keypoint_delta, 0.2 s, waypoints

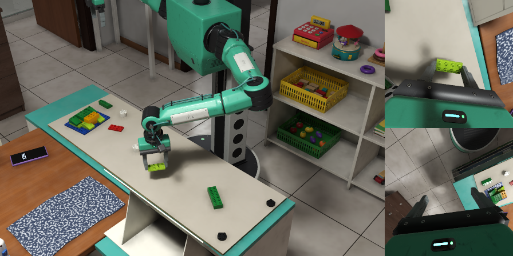R -458 899 2111, 1 100 1, 51 0 -86, 110. L -146 1136 1318, 1 100 -1, -98 1 -21, 63. Base. Camera 1224, -1 59 81, 100 1 0

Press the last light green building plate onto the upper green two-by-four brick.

R500500500500500500500500500 L456499550512501496489501506 B500500500
